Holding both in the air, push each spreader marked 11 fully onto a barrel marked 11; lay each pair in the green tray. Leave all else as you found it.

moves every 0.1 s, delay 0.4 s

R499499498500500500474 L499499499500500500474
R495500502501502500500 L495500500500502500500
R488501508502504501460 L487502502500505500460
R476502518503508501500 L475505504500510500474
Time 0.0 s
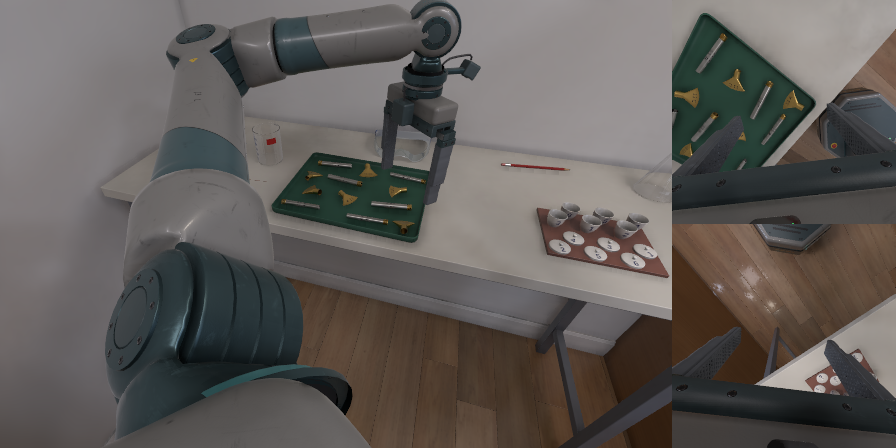C541 R613566303500600500454500589128e620517220 L531590390500600500546500411128e447535388

R465504526503511502474 L464508507500515500462
R455505534504514503500 L455511509500519500500
R450506537505516504480 L449512511500522500474
R448506539506517504500 L446513511501523500500
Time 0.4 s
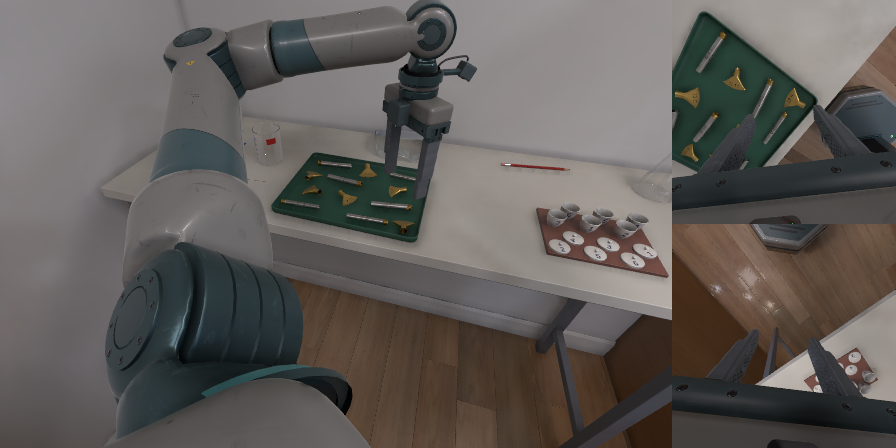C541 R609567306499600502458498591077e619517222 L528591390500600500542500409076e444538388

R447507540506517505500 L445513511501523500500
R447507540506517505500 L445513511501523500500
R447507541505517506500 L446513511500523501500
R447506541505517506500e474501534 L448513511500522501500e466527478
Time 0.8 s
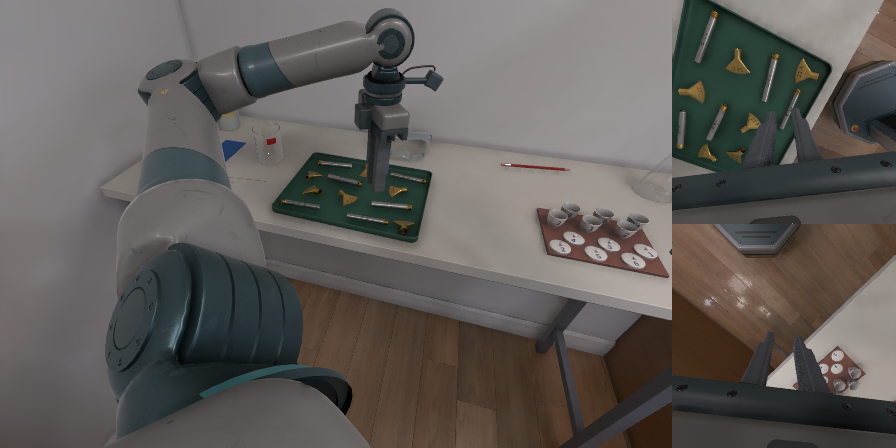C541 R594569318496600507475493596030e614517231 L512595394501600500519500402024e430550384

R447506541505517506500 L453512509500520501500e468517478
R447506540505517506500 L461509508501516501500e473507481
R447506540505517506500 L472505505501511501500e482502487
R450506538505516506500 L484502503501507501500e488499492
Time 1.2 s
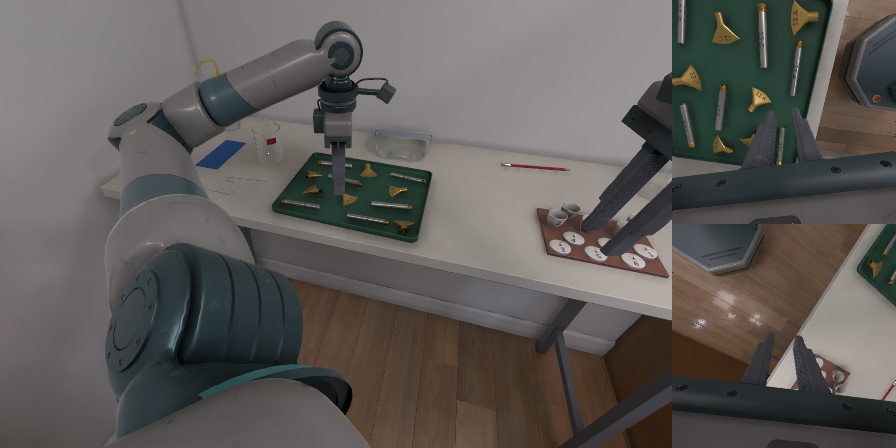C541 R576572333492599513495486599030e607518243 L493600398501600500491500400024e417563377

R455506535505514506500 L492500501e496499497
R464505527504511505500
R474503519503508504500 L499499498500500500500
R485501511502505502500 L500499498
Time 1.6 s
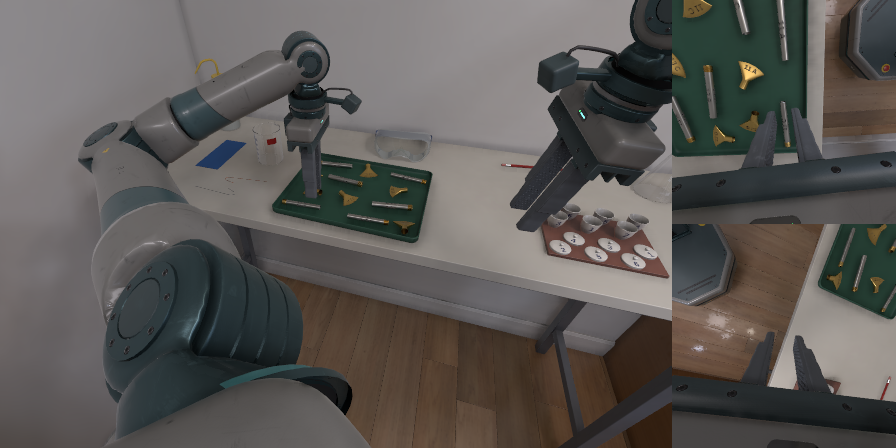C541 R558574347489597520516482597030e597519254 L483603401500600500476500403024e409566371

hold
hold
hold
hold
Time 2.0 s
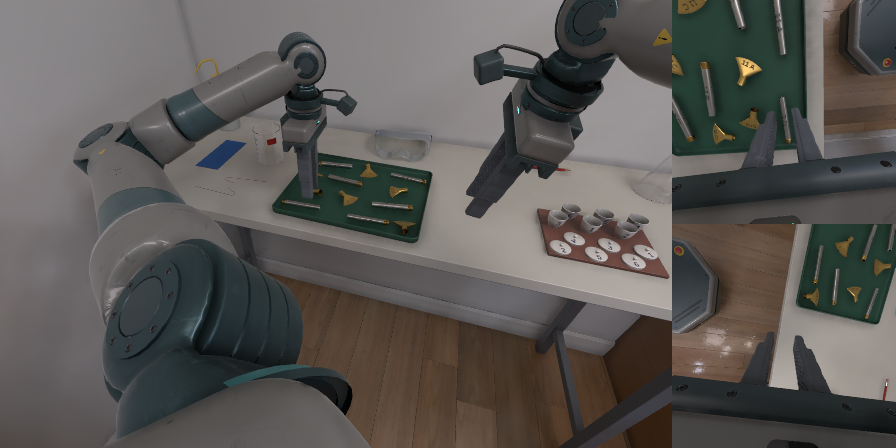C541 R548576355487596524528480594030e590520260 L482604401500600500475500403024e409566370

hold
R499499498
R499498497 L500497498
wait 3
L499500499
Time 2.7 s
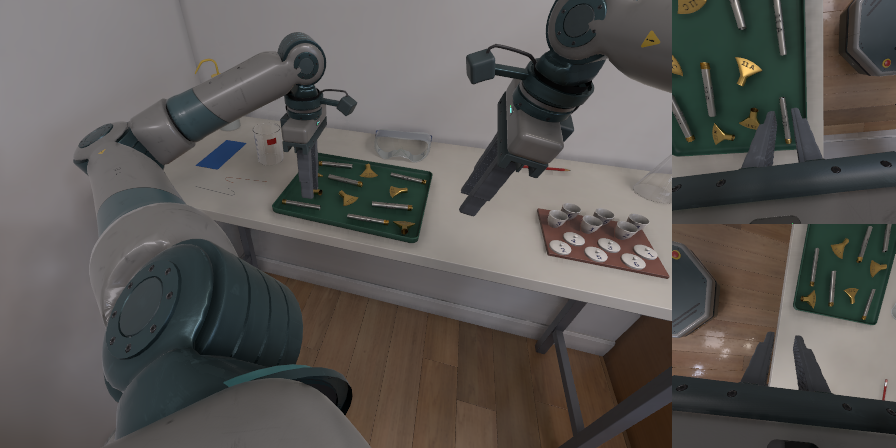C541 R547576355487596525529480594030e590520260 L482604401500600500475500403024e409566370

L499505499
L498512499e495493497
L498518499e492491495
L498522500e492489495
L499520500500501500500
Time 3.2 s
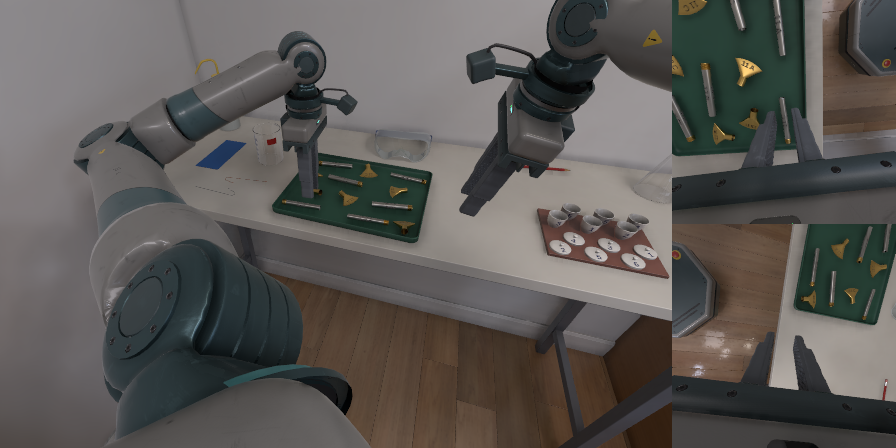C541 R547576355487596525529480594030e590520260 L482603401500600500475500403024e408566370

L499517500
L500511499
L500507499
hold
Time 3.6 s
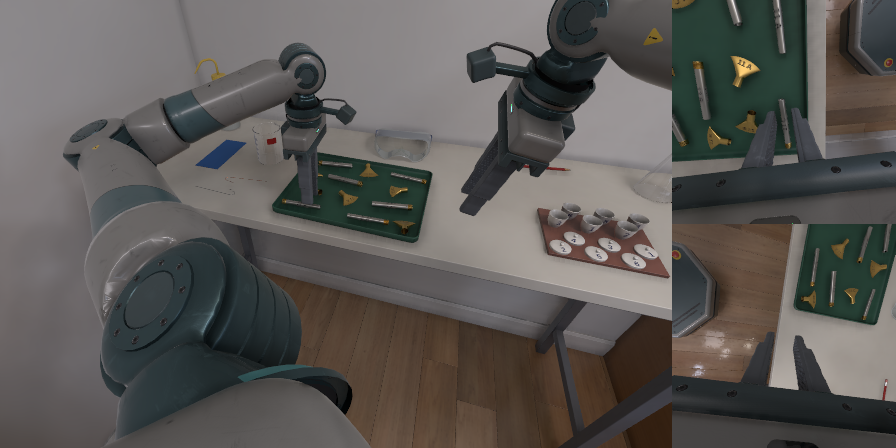C541 R547576355487596525528480594030e590520260 L482610401500600500475500403024e406563369

hold
hold
L499498499500500500476
hold
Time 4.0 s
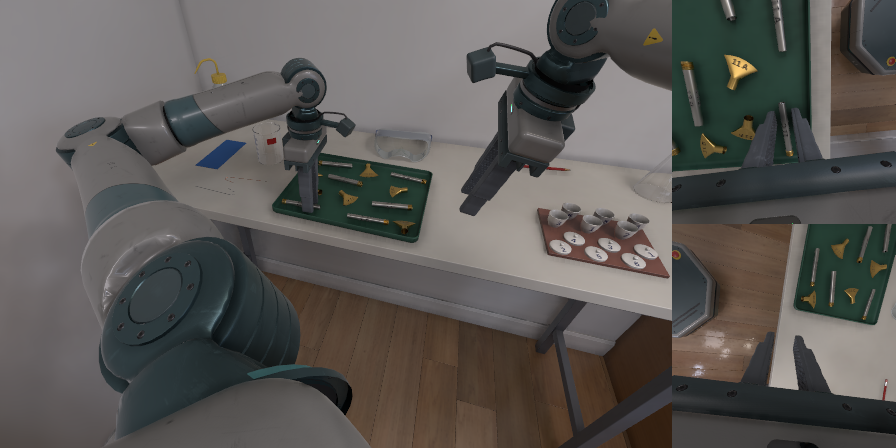C541 R547576355487596525528480594030e590520260 L482614401500600500474500403024e405563368

hold
hold
hold
hold
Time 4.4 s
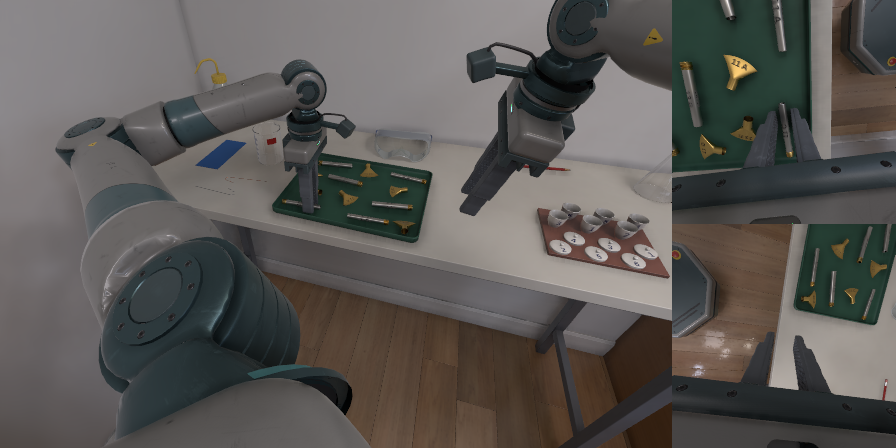C541 R547576355487596525528480594030e590520260 L482614401500600500474500403010e405563368

R499498500501503502500 L500494498
R498498501501507503500 L502488498500499500500
R497499503502512506500 L508481497499497499500
R496499505503516507500 L515476496498494498500
R496499507504519509500 L527473495495489498500
R495499508504520511500 L536471493493486497500
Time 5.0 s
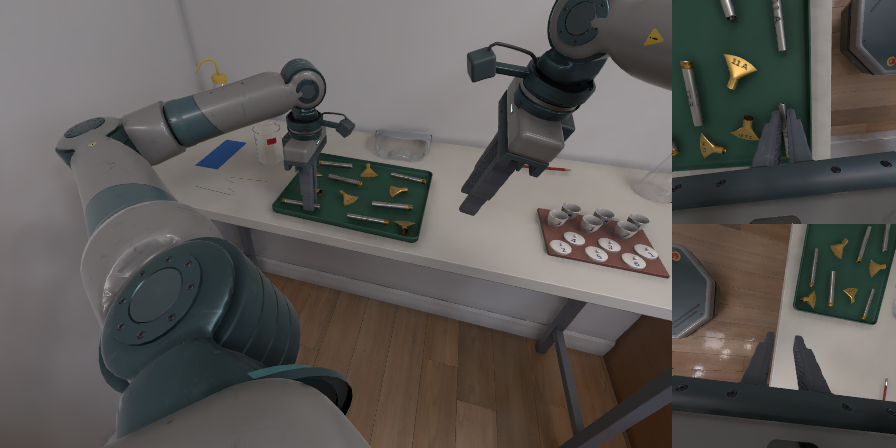C541 R547576355486596525530480593030e590520260 L482613401500600500474500403010e405563368

R495499508504521512500 L545471492492483497500
R495499508503521513500 L549471491491481497500
R494498507503521513500 L550472490490480497500
R494498507503520513500 L551472490490480497500
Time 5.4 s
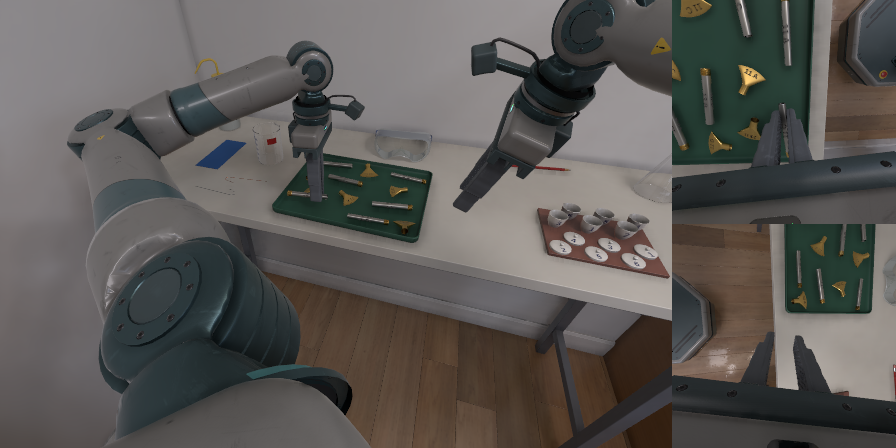C541 R546576358483593533552480583030e593521258 L489605400502600495485496401010e412559373

R494499508503520514500 L551472490490480498500
R494499508503520514500 L551472490489480498500
R495499508502520515500 L551472490489480499500
R495498507502519515500 L550472491489481499500
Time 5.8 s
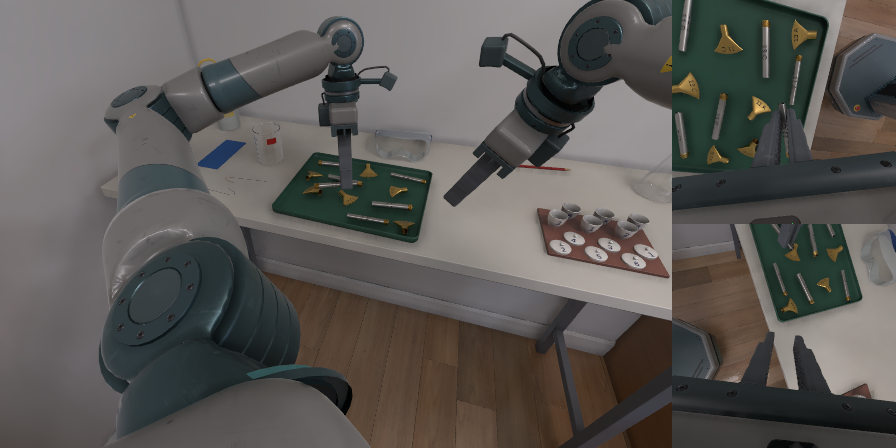C541 R544576361478589541573487567030e595522257 L506595397508599485507485401010e424553381

R495498507502519516500 L547474491490483500500e537483511
R495499507502518516500 L541477492490485500500e534484509
R494499508501518516500 L531482493493488500500e525488506
R495499508501518517500 L520487495495492500500e515492503
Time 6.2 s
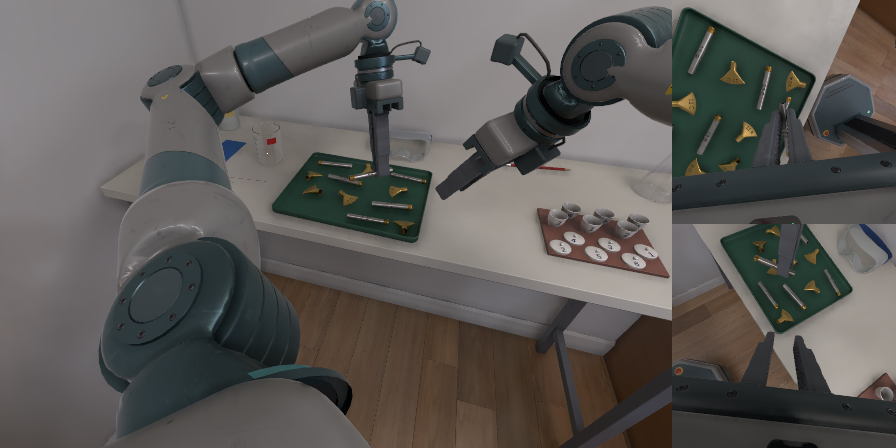C541 R542576364474583548588500548030e597524255 L524586395513596475530472409010e438547386

R494498508501518517500 L511492497
R494498507501517518500 L504496498499498500500
R495498508501516518500
R495499508500516518500
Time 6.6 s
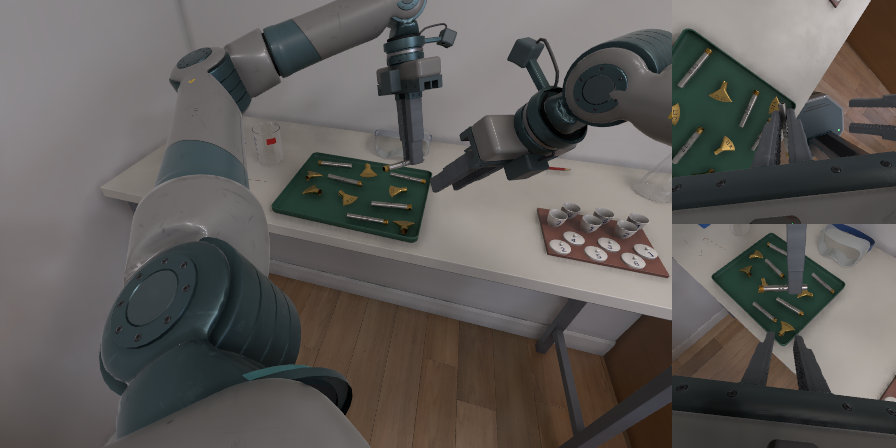C541 R541576368470577556595517527030e599526254 L535580393517593468543464417010e447543389

R495499508500516518500
R494499507500515519500
R495499507500515520500
R495499507499514520500
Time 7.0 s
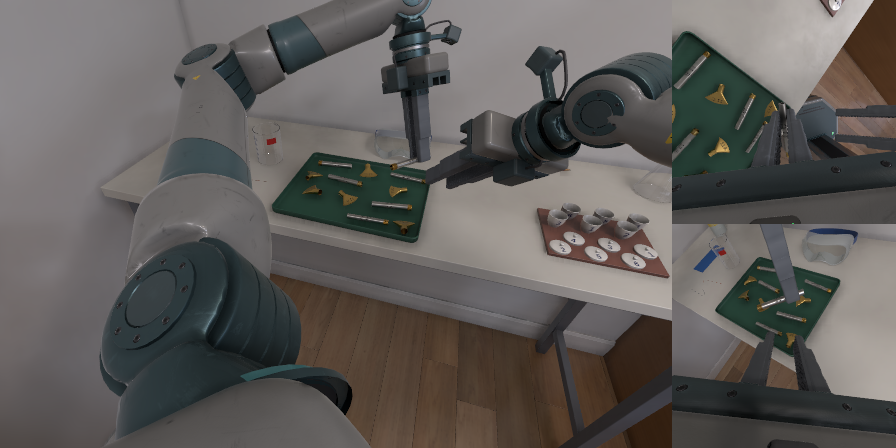C541 R539575371466570563592537509030e602529253 L537579392518593467545463419010e448542389

R495498508499514520500
R495498508499514520500
R494499508499513521500e501509501
R495499507499513521500e501511502
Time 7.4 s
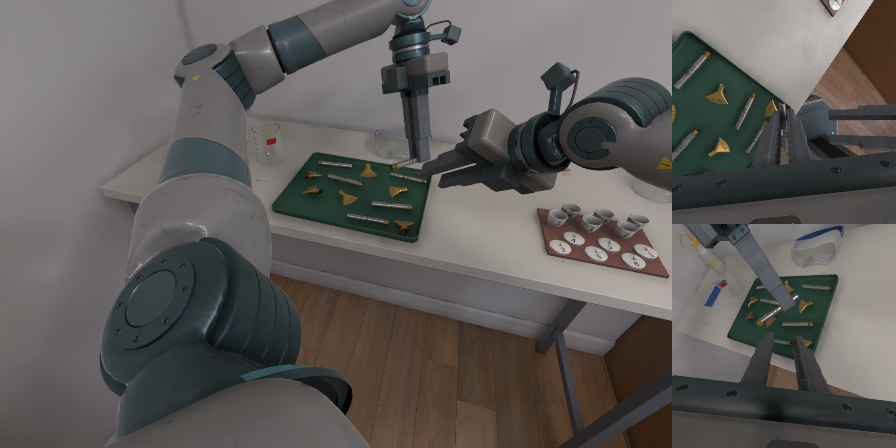C541 R538575374463562569581557492030e603532252 L537579392518593467545463419010e448542389

R495498507499512521500
R495498507498512521500
R495499508498511522500
R494499508498510522500
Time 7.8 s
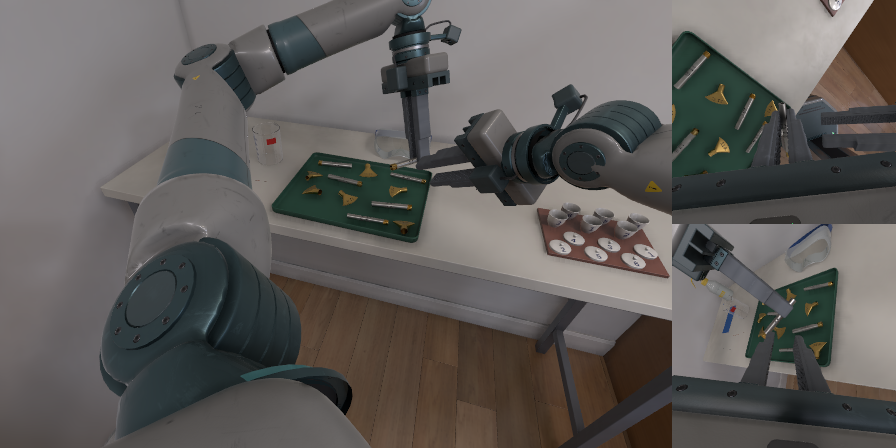C541 R536575377460554574563575480030e604535252 L537579392518593467545463418010e448542389

R495499507499509520500
R495498505499508518500
R496498504499506514500
R497498502499504510500
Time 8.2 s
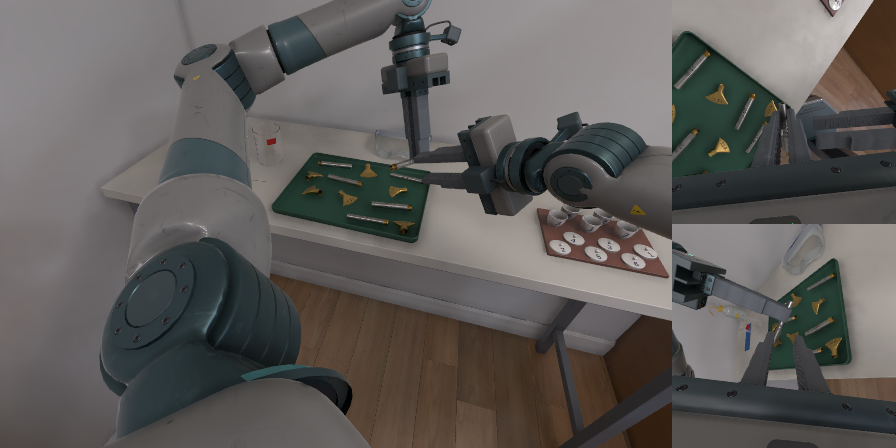C541 R534575380457545578538588471030e604541253 L537579392518593467545463418010e448542389

hold
hold
hold
hold
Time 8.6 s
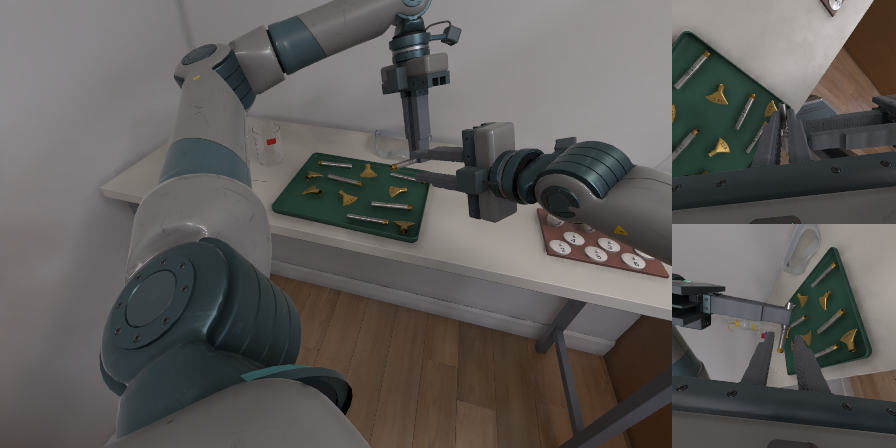C541 R533575383456538581519592467030e605548253 L537579392518593467545463418010e448542389

hold
R497501502e495498505
R495503506
R492505511
R490506513
R491506513
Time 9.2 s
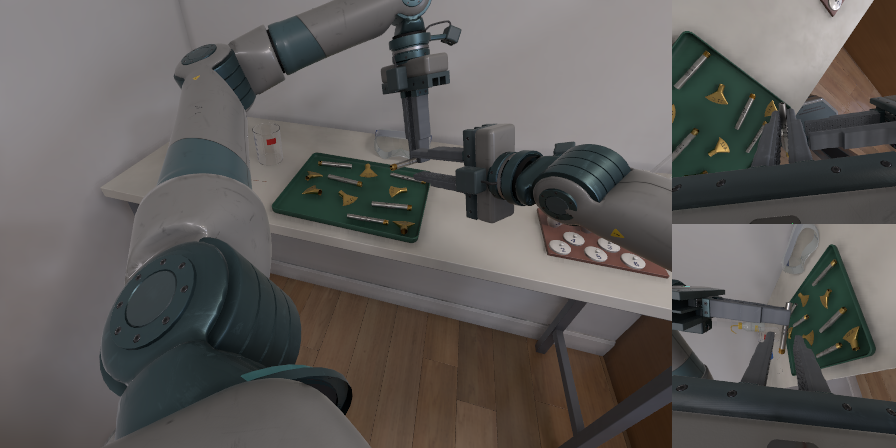C541 R533575383456538581518593467030e605549254 L537579392518593467545463418010e448542389

R492505510
R495503507
R497501503
R498500501
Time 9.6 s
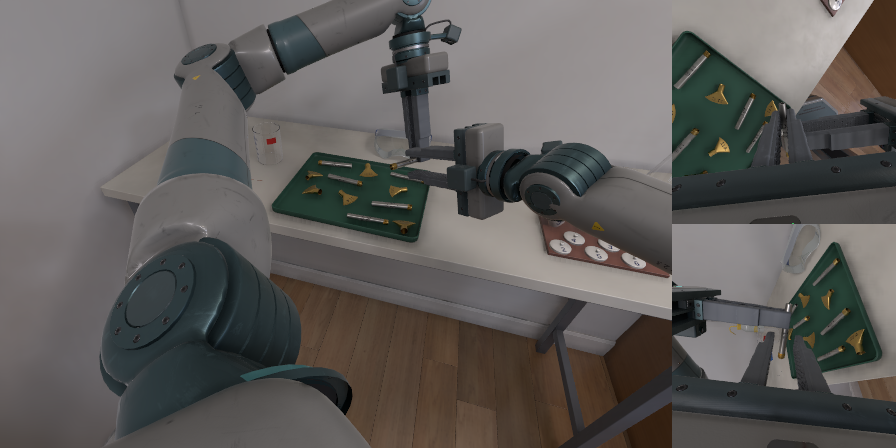C541 R530577388455538581518593467030e601550257 L537579392518593467545463418010e448542389

hold
hold
R499499498500500500470
hold
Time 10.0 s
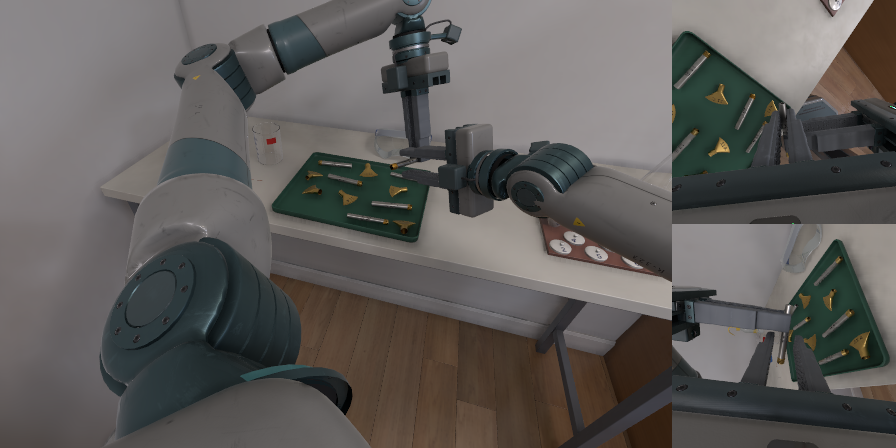C541 R529579390456538581518593467030e599551259 L537579392518593467545463418010e448542389

hold
hold
hold
hold
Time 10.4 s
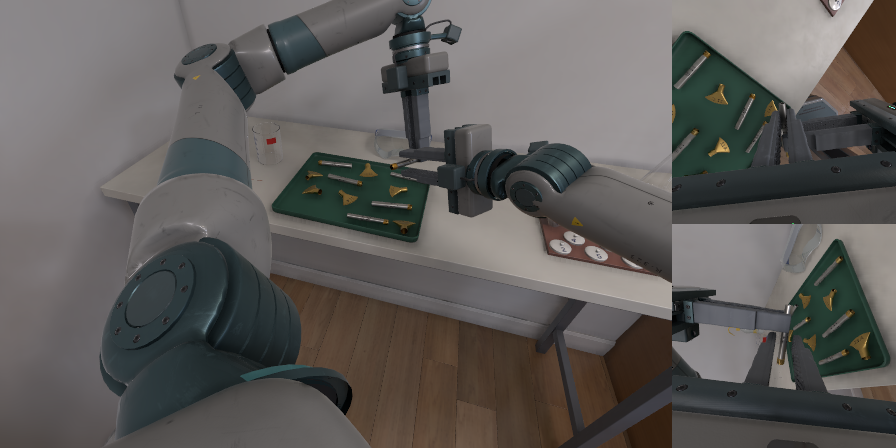C541 R529579390456538581518593467010e598551259 L537579392518593467545463418010e448542389

L500498499500500499514
hold
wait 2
L498496500500500500494
L497492502
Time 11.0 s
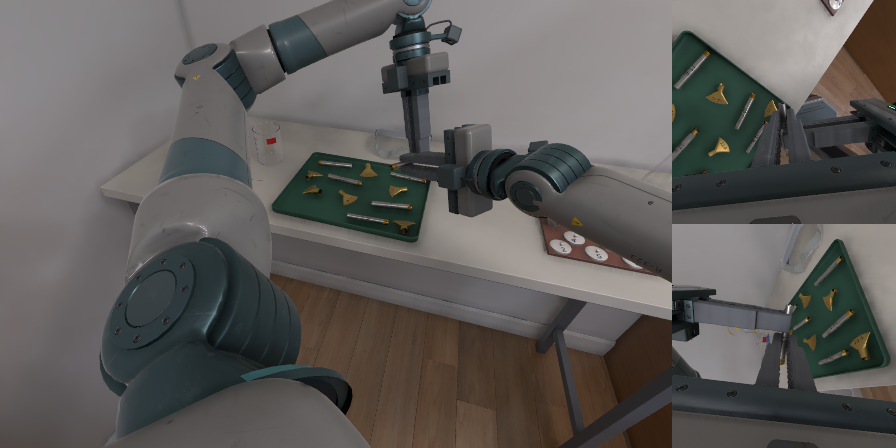C541 R529579390456538581518593466010e598551259 L537579392518593467544463418024e448542389

L492489507501498501500
L486490513501496503500
L476496521502494505500
L467506528502492507500
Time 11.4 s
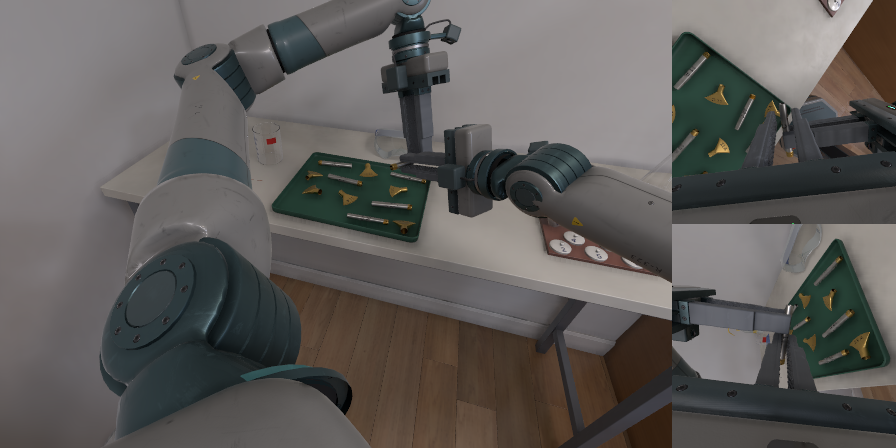C541 R529579390456538581518593466010e598551259 L537579393518593467544462419022e448542389

L459515533502489509500
L455521536503487511500
L453523538504487511500
L452525538504487512500
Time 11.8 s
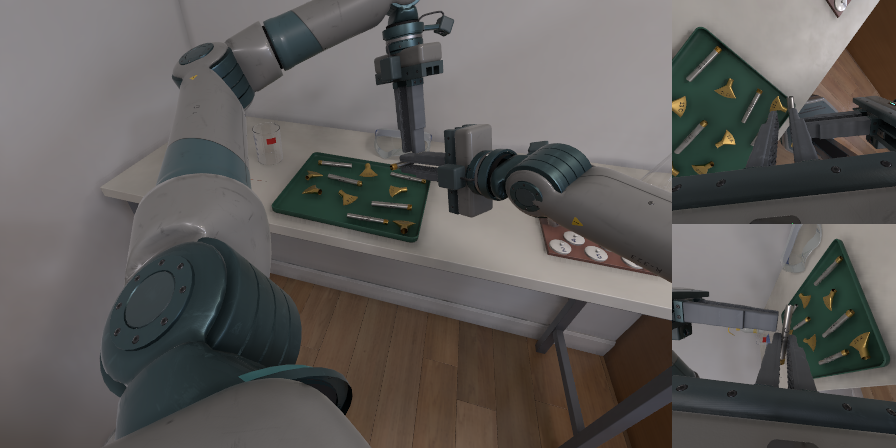C541 R529579390456538581518593466010e598551259 L531576398516594469549465420018e446542389

R500498498 L451525539504487511500
L451525539505486511500
L451525539505486511500
L451525538506486511500
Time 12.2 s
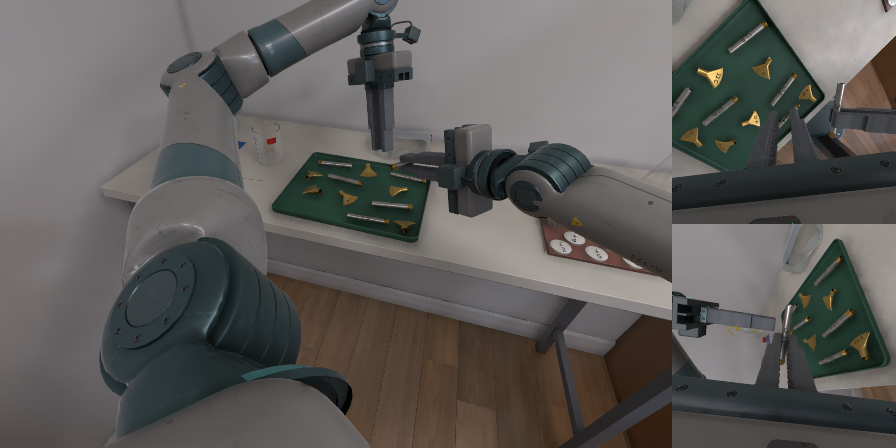C541 R529579390456538581518593466010e599551259 L516584411509596474564474428018e440546387

L454524537506487510500
L458522534506488509500
L466517527505490507500
L475512519504493505500
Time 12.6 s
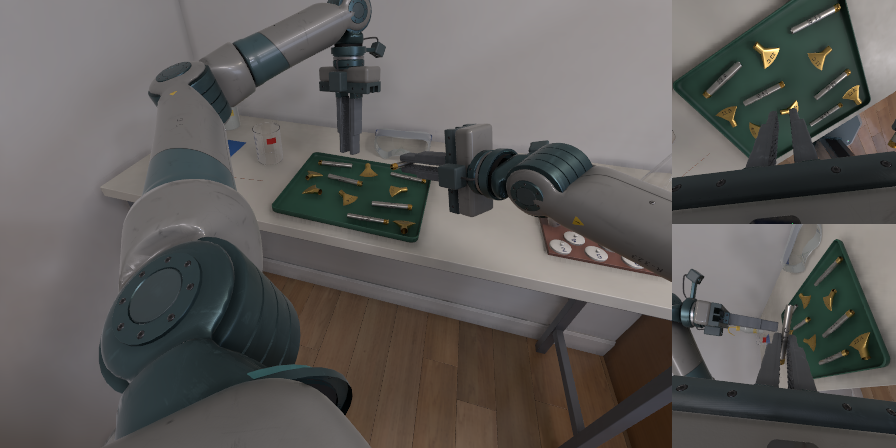C541 R529579390456538581518593466010e599551259 L500593425501598479578486439018e436549386

L484506511503496503500
L492502505502498502500
hold
hold
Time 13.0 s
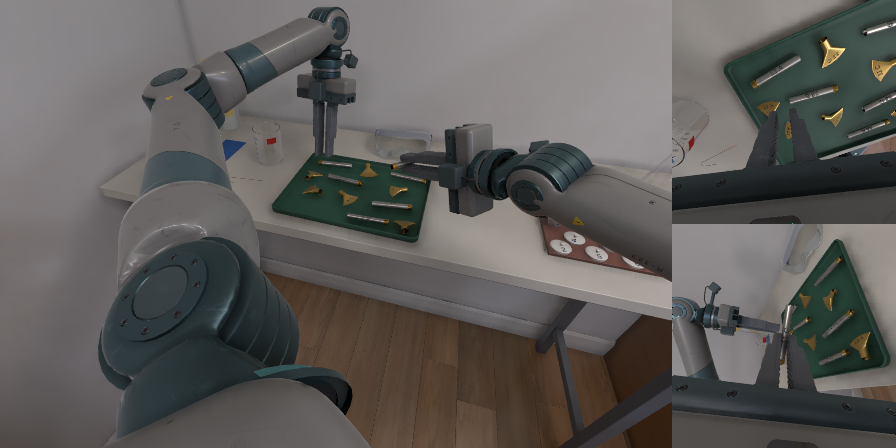C541 R529579390456538581518593466010e599551259 L486600436494598483586497449018e434550385

R499499498
hold
L500499498
L498502494
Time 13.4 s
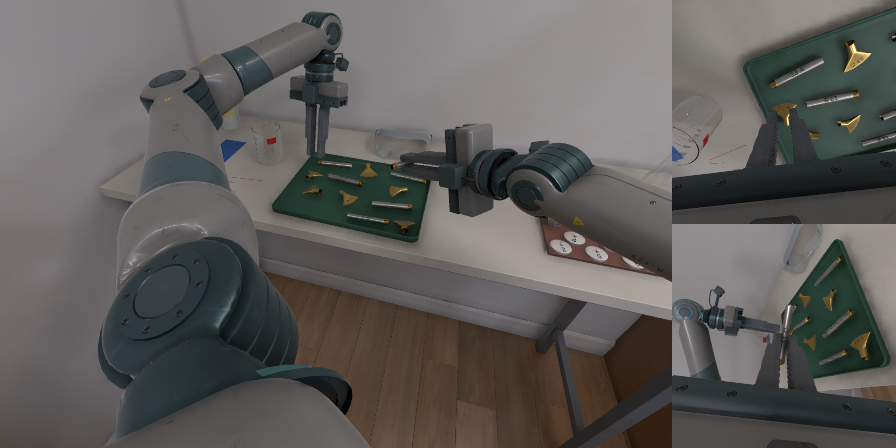C541 R529579390456538581518593466010e599551259 L483602438492599485588500452018e433550385

L495507489
L491512482500501500500
L488516478
L488518478499501500500
L490518481499501500500
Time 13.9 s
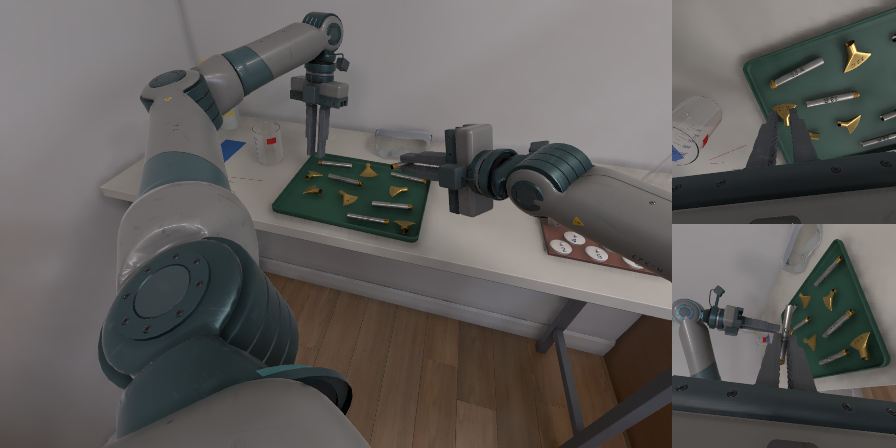C541 R529579390456538581518593466010e599551259 L483602438492599485588500452018e432551384

L494516487
L496512492
L498508496
L499505497
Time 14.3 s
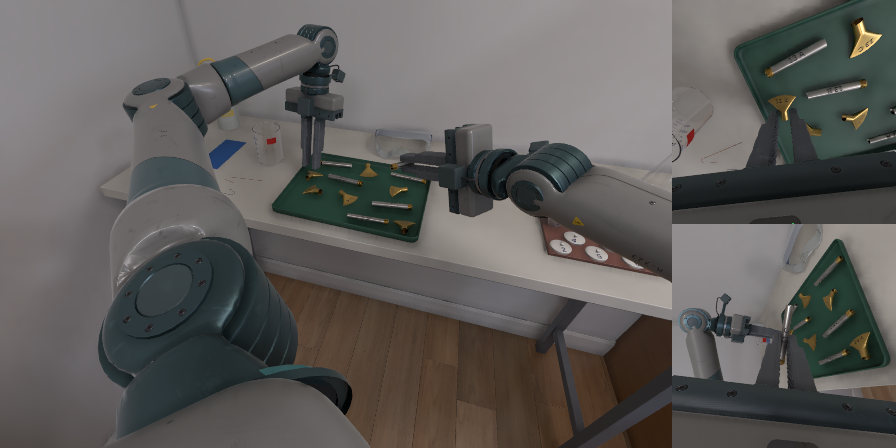C541 R529579390455538581518593466010e599551259 L480608431491599485587500451018e425553381

L499502498
hold
hold
L500498499500500500482
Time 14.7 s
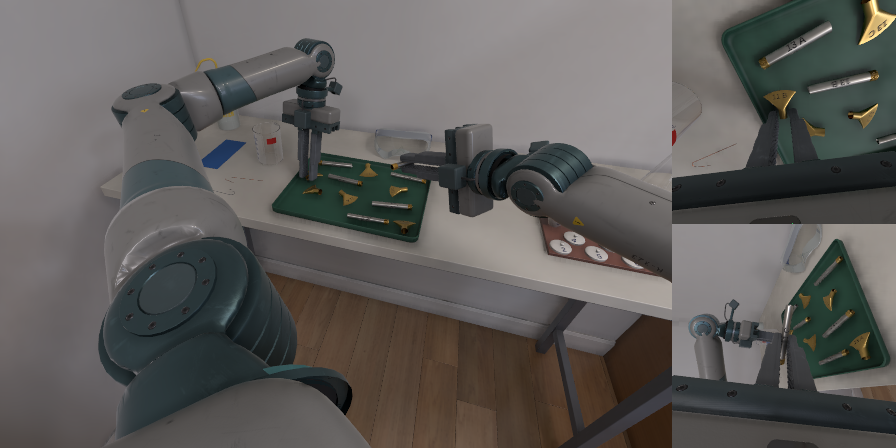C541 R529579390456538581518593466010e599551259 L478613429491598485587500450018e423554380

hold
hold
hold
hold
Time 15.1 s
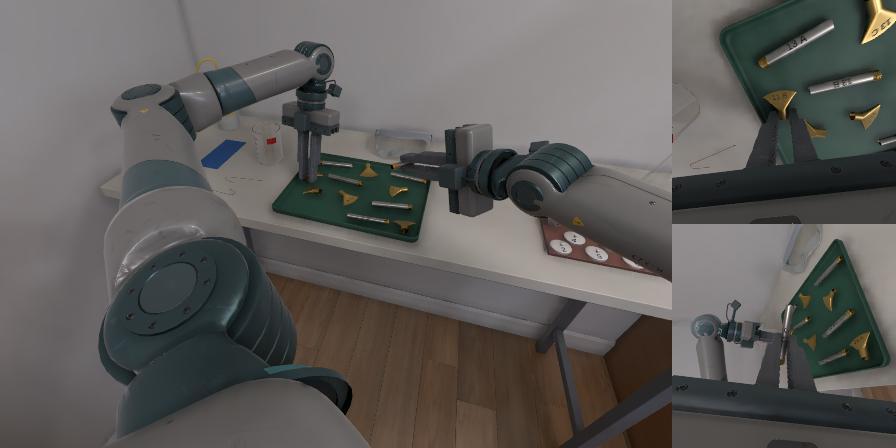C541 R529579390456538581518593466010e599551259 L478613429491598485587500450012e423554380

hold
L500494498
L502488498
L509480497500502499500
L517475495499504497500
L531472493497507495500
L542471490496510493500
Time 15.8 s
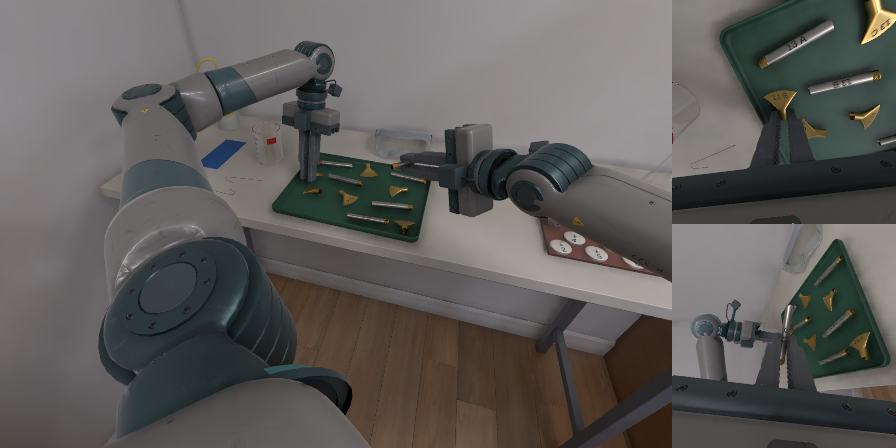C541 R529579390456538581518593466010e599551259 L479613429491598485587500450012e423554380

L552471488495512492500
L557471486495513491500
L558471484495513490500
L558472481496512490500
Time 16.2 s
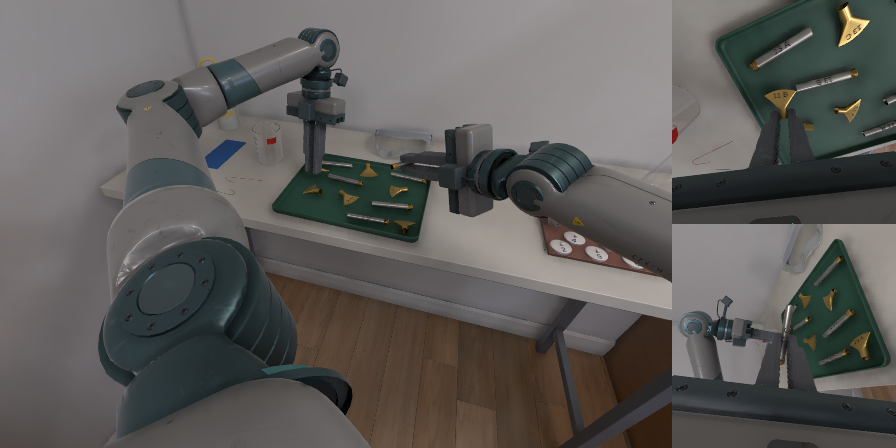C541 R529579390456538581518593466010e599551259 L485605428494598483584496446012e428552383

L558474477496512490500
L557476473497511491500
L557476471497511491500e531489507
L556477470497510491500e531488506
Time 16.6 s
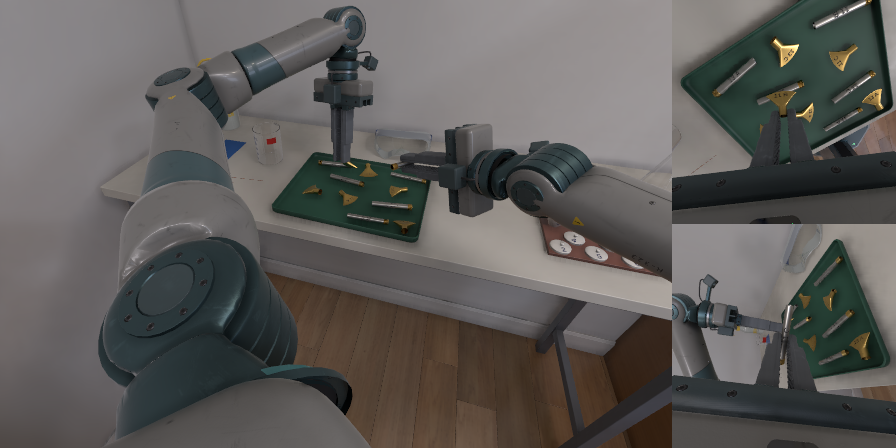C541 R529579390456538581518593466010e599551259 L505595423502597478574484434012e439548387

L557476470497510490500e533488506
L555477470497510491500e532489504
L550478472498509491500
L542481473498508492500
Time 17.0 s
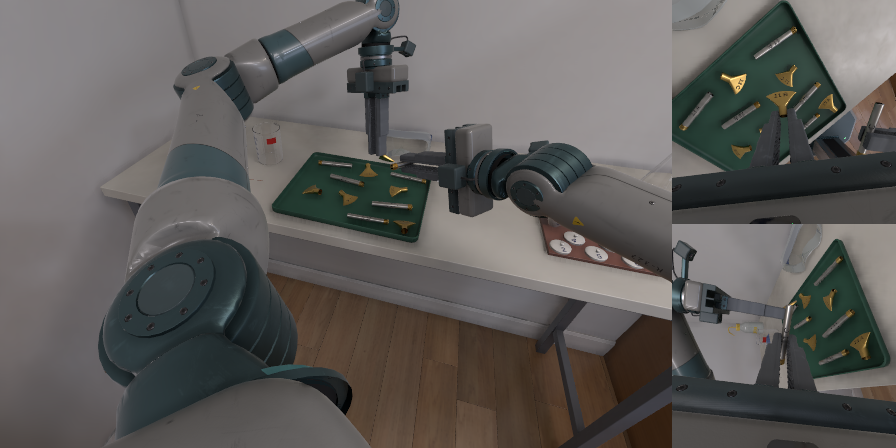C541 R529579390456538581518593466010e599550259 L524587415508596473562474426012e450545390

L528485477499506494500
L514489481499504496500
L501493485499502497500
L493496489
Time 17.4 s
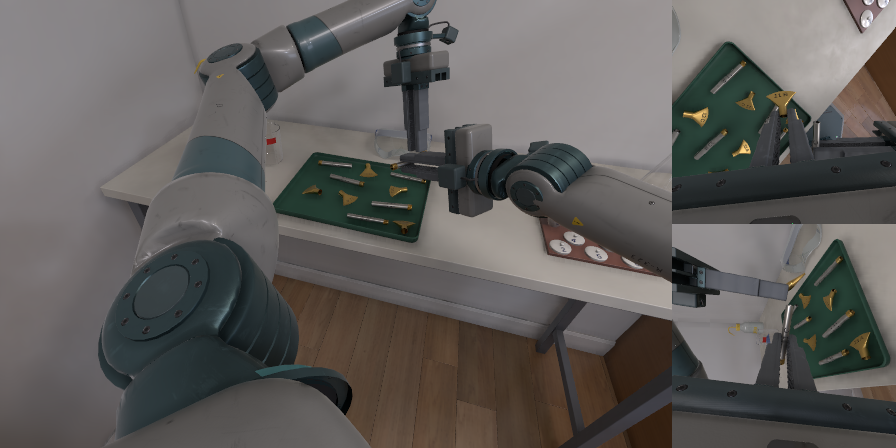C541 R529579390456538581518593466010e598551259 L543580405515594469550466420012e460541391

L491498492
L492499495
hold
hold
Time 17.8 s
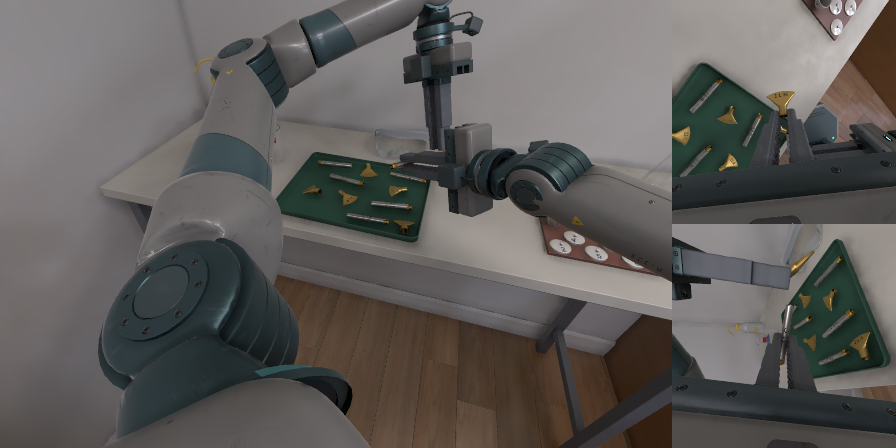C541 R529578390456538581518593466010e598550259 L547577399518593467545463419012e459541391

hold
L502499502501501500500
L503500507
L500505512504500498500
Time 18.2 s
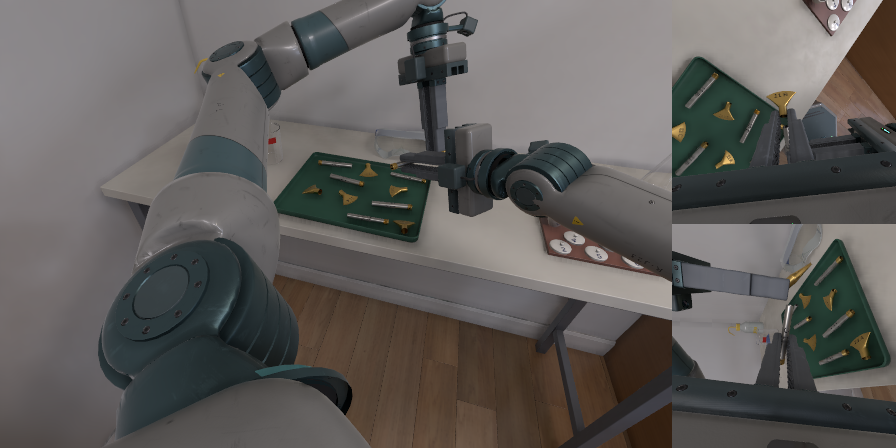C541 R529579390456538581518593466010e598551259 L545577398518593467544462419012e458542391

L493511516508500497500
L480521516513500495500
L468528515516501493500
L459533513518501492500
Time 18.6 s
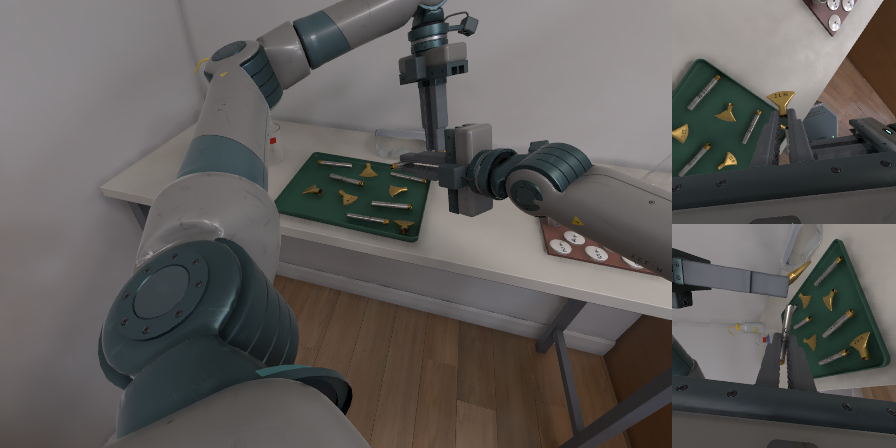C541 R529579390456538581518593466010e598551259 L546578400518593468544463418012e459541391

L455535512519501491500
L454536511520501492500
L454537511520501492500
L458536509518501493500
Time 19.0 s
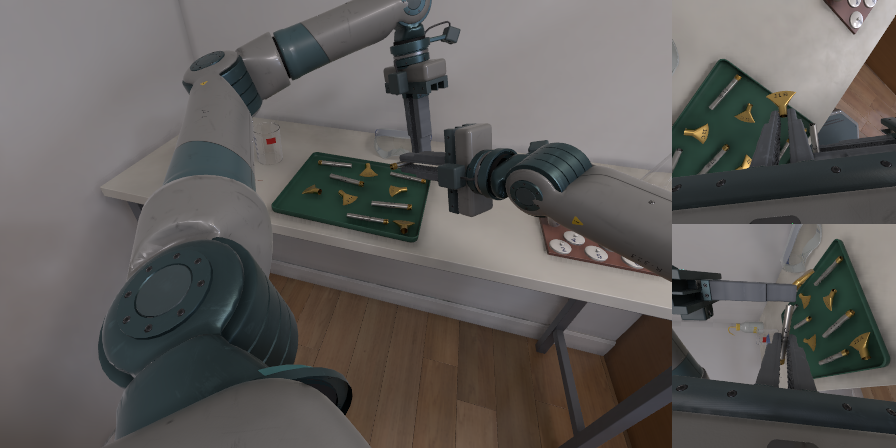C541 R529578390455538581518593466010e598551259 L537587406525596484541475412012e444547388

L463534508516501494500e448516469
L472531506512501496500
L482527503508501497500
L490521501
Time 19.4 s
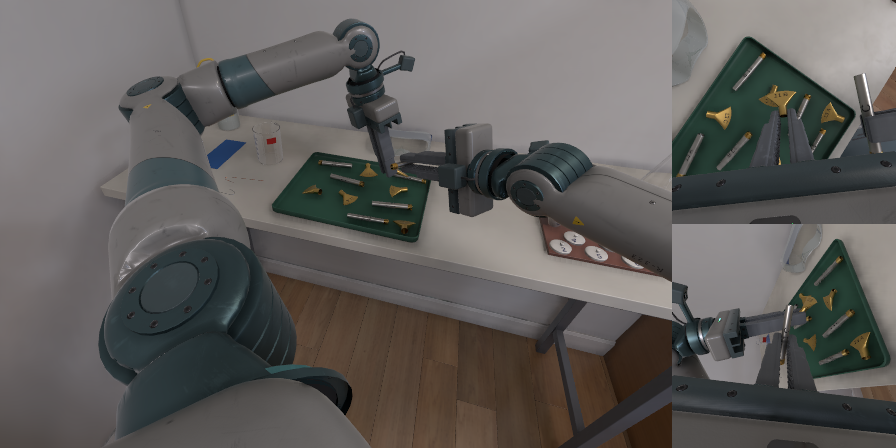C541 R529578390456538581518593466010e599551259 L522600410534594506538492408012e421553379

L496516500
L499509499
L499505499500500500510
L499501499500500500509
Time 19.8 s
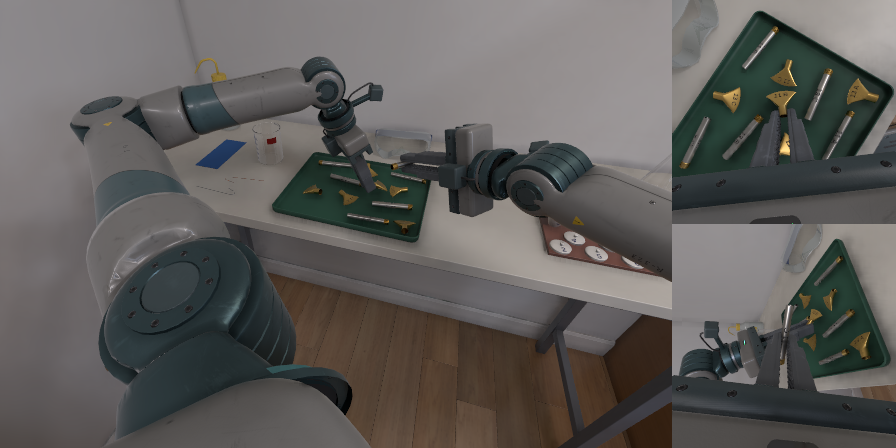C541 R529579390456538581518593466010e599551260 L515610412538591516537501407012e410557372

hold
hold
hold
hold
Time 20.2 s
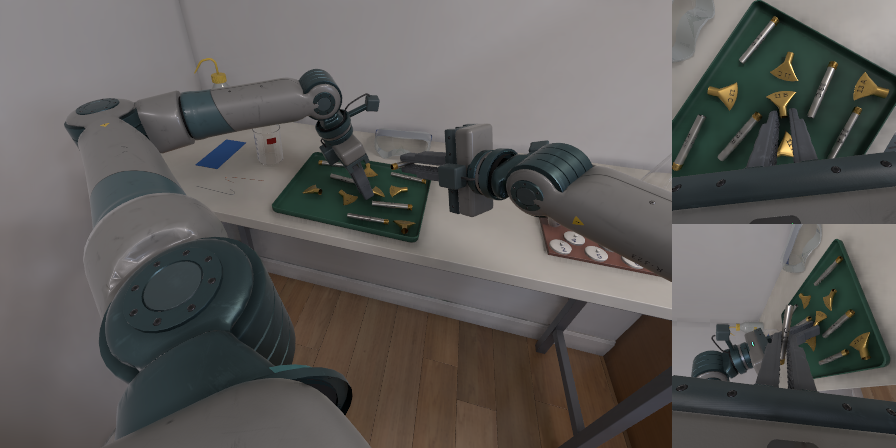C541 R529579390456538581518593466010e599551259 L514613412538591516537501407021e409556372

L500494499500500500503
L501489499500500501500
L503484499499500503500
L505482500498500507500
L508484501496500512500
L510487503494500516500
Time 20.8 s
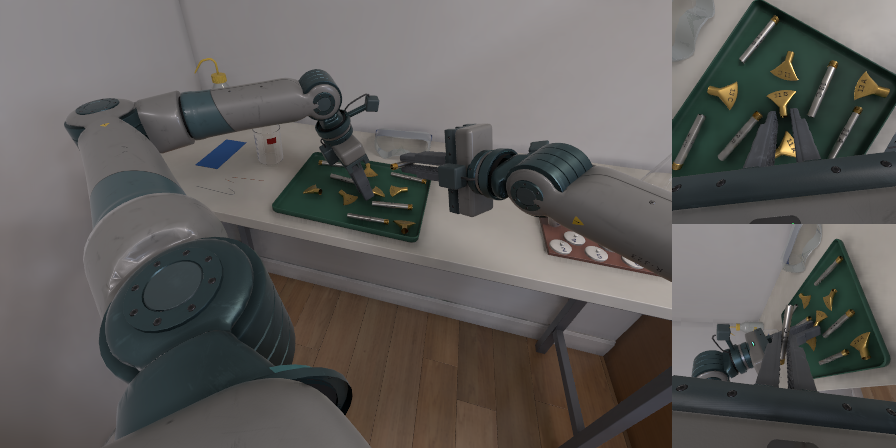C541 R529579390456538581518593466010e599551259 L514612413538591516537501407024e409556372

L512490504492501519500
L513491504492501521500
L513491504492501522500
L513491503492501522500
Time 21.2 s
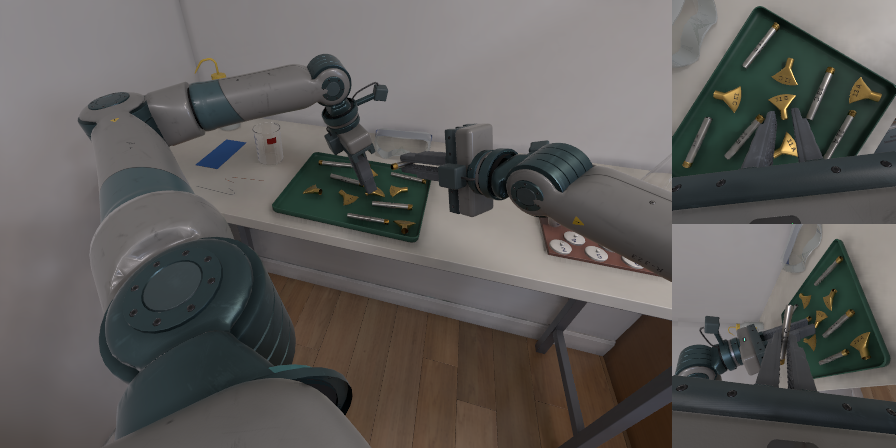C541 R529578390456538581518593466010e599551260 L516607413530595513537501407024e419554378

L512491503493501520500
L511492502494501517500e554489513
L508494501495500513500
L505495500497500509500
